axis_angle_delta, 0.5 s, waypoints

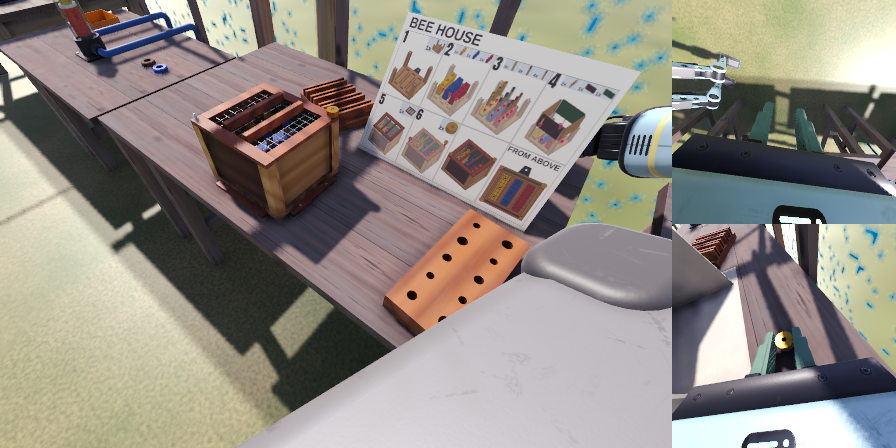R 526 -727 24, 85 15 -50, 16 -99 -2, 23. L 470 384 315, 0 -1 -100, 97 22 0, 30. Base. Head -29 52. Camera 190 -36 479, 55 -30 -78, -48 -88 0

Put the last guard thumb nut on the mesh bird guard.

right position: -15.8 -1.7 8.3; rotation: -0.62 0.17 0.77 1.0; gripper: 1.9
left position: 0.0 0.0 0.0
base: 0.0 0.0 0.0
head: 0.1 0.0
